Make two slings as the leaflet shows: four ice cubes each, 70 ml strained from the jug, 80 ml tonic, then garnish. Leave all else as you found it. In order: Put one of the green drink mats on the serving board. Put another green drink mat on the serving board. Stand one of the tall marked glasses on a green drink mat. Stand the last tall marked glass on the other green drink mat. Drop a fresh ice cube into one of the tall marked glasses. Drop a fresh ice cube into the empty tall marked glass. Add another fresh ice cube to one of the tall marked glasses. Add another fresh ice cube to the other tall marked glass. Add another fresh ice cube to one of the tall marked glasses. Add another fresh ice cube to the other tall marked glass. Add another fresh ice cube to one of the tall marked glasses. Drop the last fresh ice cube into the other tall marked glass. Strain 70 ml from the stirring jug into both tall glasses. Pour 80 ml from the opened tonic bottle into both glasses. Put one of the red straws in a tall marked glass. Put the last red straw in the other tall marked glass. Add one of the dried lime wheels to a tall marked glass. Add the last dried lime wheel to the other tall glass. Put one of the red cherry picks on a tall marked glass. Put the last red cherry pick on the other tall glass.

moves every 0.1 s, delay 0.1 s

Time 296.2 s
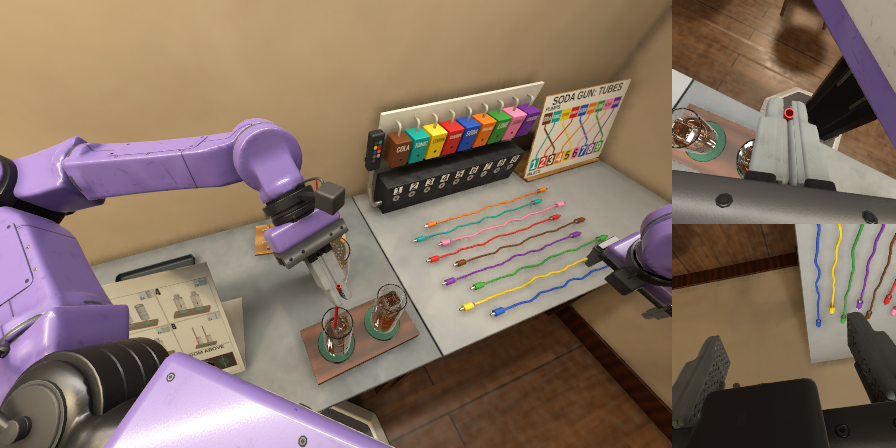C551 R629606299547586518465500594094e630547211 L504586284544571445422500438004e397557305 E520551

L499506500498500499500
L499507500498500498500
L499507499
L500507499
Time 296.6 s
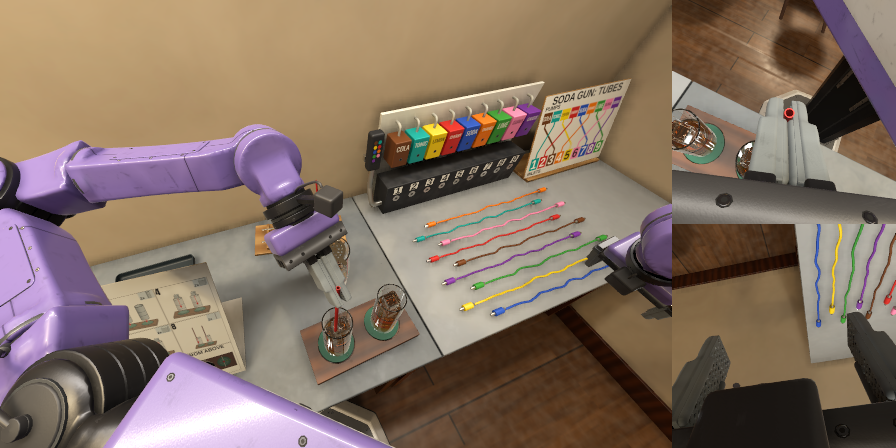C551 R629606299547586518465500594094e630547211 L504588284545569443422500438004e396558304 E520551

L500507499
L501507500
L501507500499500500500
L500507500
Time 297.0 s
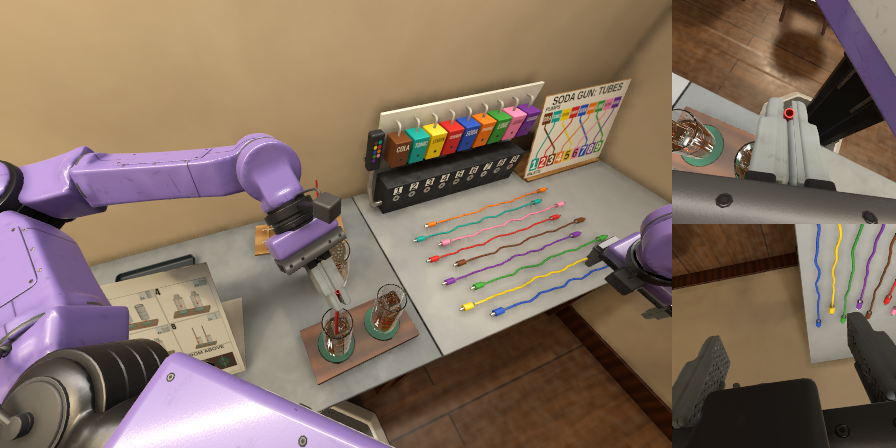C551 R629606299547586518465500594094e630547211 L504591284546568443422501438004e395559304 E520551

L500507499
L500507499
L501507499
L501507499
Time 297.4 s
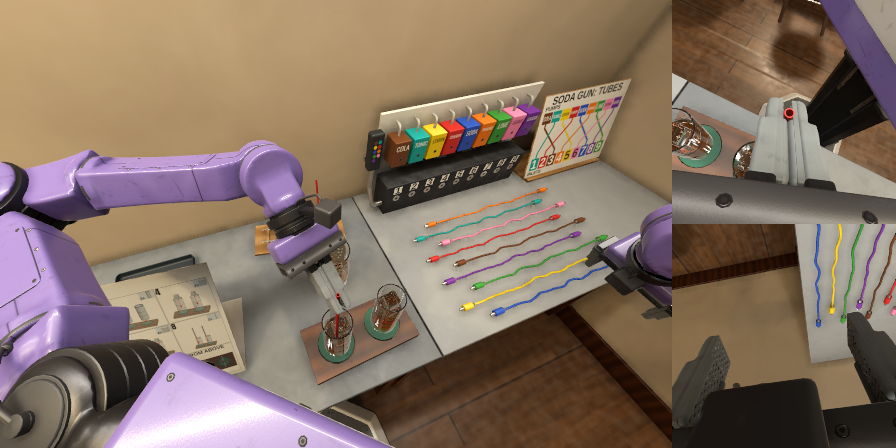C551 R629606299547586518465500594094e630547211 L504593284546568442422500438004e396560304 E520551

L501507500
L500507500
L500507500
L500507499
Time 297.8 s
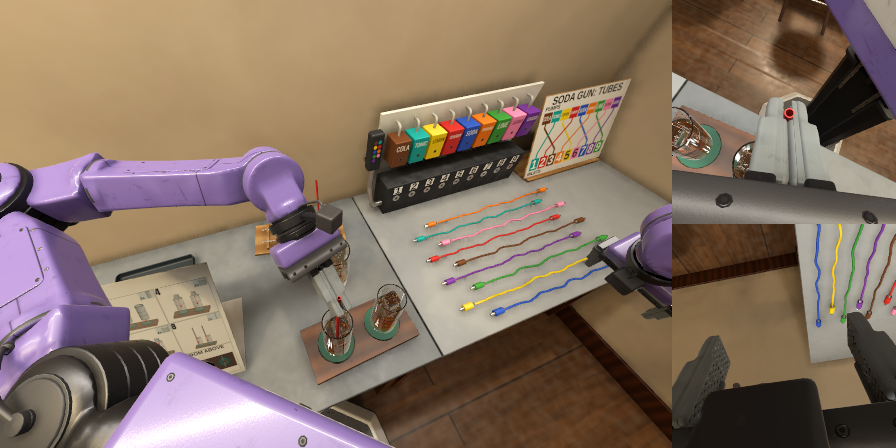C551 R629606299547586518465500594094e630547211 L504596284546568442422500438004e396561305 E520551

L501507499
L501507499
L501507500
L500507500
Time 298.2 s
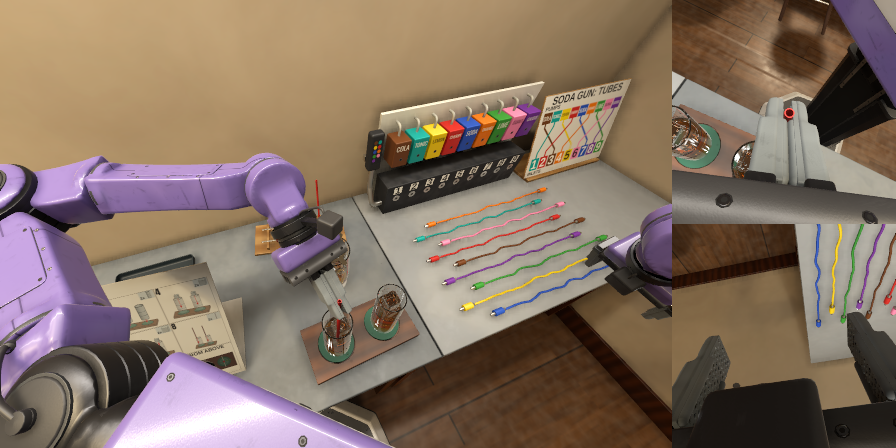C551 R629606299547586518465500594094e630547211 L504598284546568442422500438004e396561305 E520551

L500507500
L500507500
L500507500
L500507500
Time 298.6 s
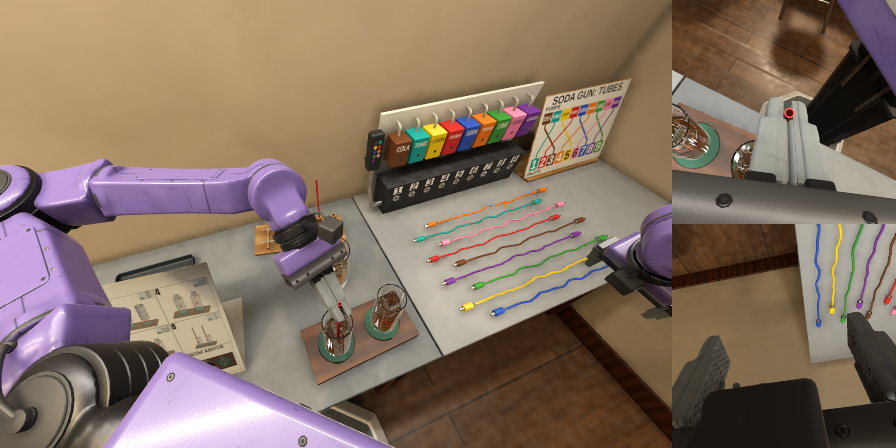C551 R629606299547586518465500594094e630547211 L504600284546568442422500438004e396562305 E520551

L500507499
L500507500
L500507500
L500506500
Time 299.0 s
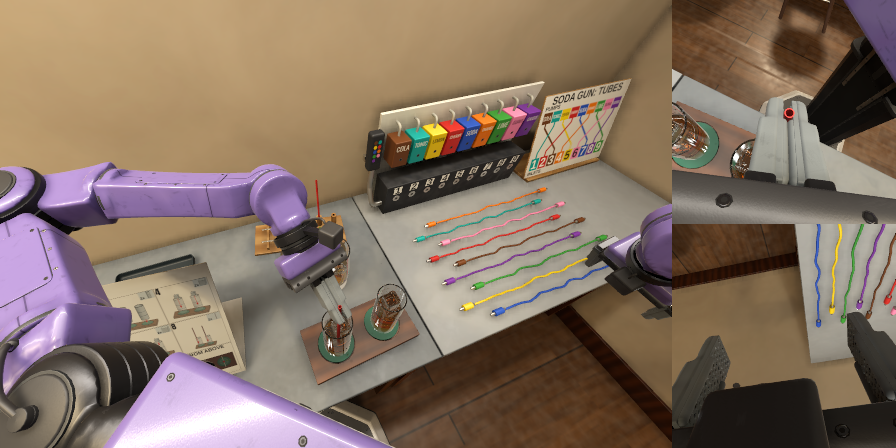C551 R629606299547586518465500594094e630547211 L504603283546568442422500438004e396563305 E520551

L500503500
hold
hold
hold
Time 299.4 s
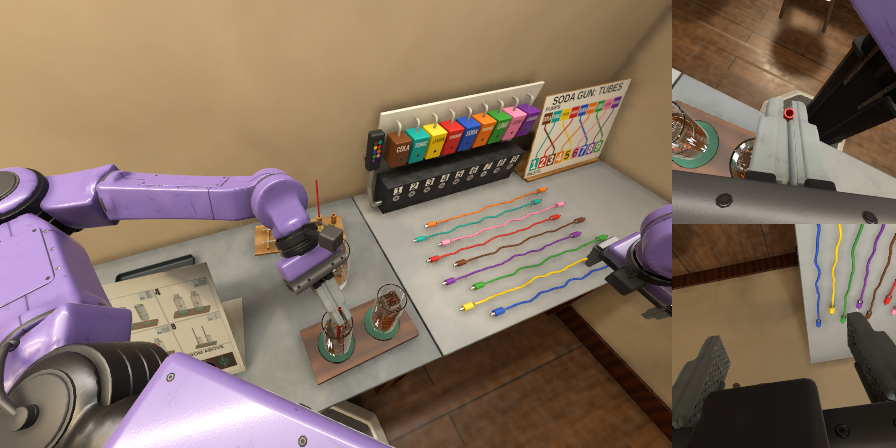C551 R629606299547586518465500594094e630547211 L504604283546568442422500438004e396563305 E520551

hold
hold
hold
hold
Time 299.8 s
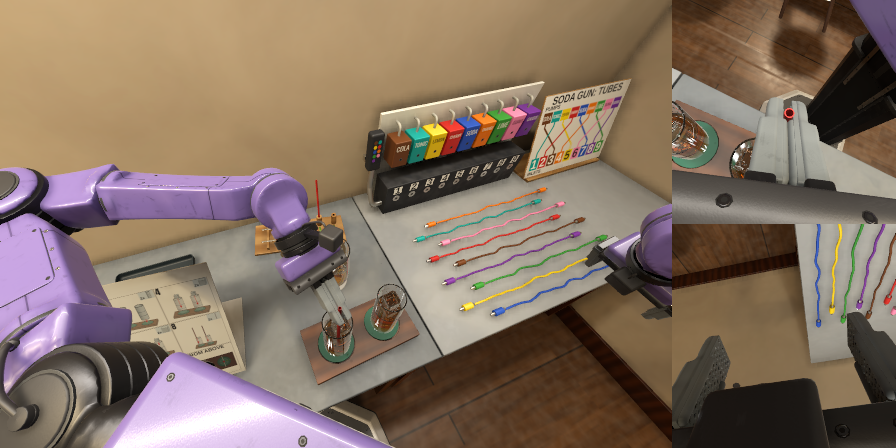C551 R629606299547586518465500594094e630547211 L504604284546568442422500438004e396563305 E520551

L500503500
L499507500500500499500
L499513501
L498518501
